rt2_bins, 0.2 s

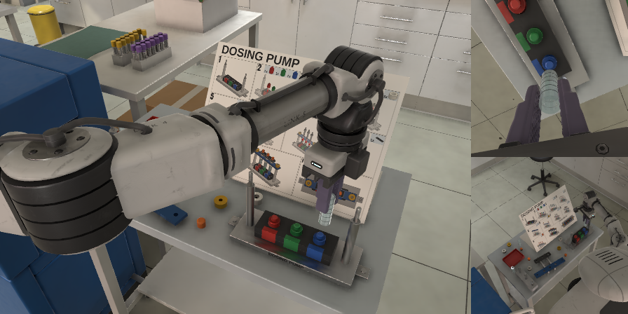R 633 -498 141, -2 -1 -100, 97 -22 -1, 19. Base. Camera 167 -597 579, 68 41 -61, 50 -86 -1

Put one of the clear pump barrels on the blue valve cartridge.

0 128 130 119 128 128 128 230 128 128 128
